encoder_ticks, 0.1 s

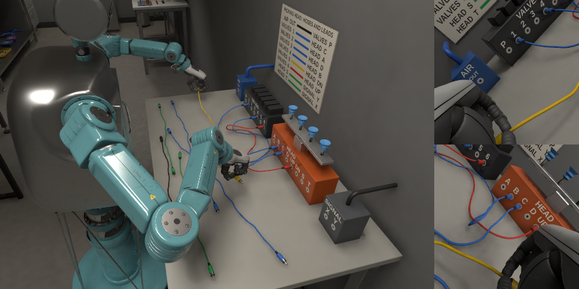R joints 55 61 -59 132 41 -74 54, 448 -220 56, 0 0 -100, 98 21 0, 0, tips 18 38 106, 19 52 108, 7 45 63. L joints 45 78 -45 109 66 -50 22, 497 394 56, 0 -1 -100, -98 19 0, 0, tips 18 -38 105, 19 -53 107, 6 -44 63. Torso joints 284. Base. Camera 170 -868 716, 25 76 -60, 95 -31 0
2671,2747,1379,3550,2509,1209,2667,0,18,38,106,19,52,108,7,45,63,2558,2934,1534,3286,2794,1476,2295,0,18,-38,105,19,-53,107,6,-44,63,284,0,0,2048

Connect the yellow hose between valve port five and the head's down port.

2671,2748,1379,3546,2511,1213,2665,0,20,51,99,22,40,100,7,45,63,2561,2929,1534,3284,2792,1472,2295,1,20,-49,99,22,-41,100,6,-44,63,284,3,-2,2046
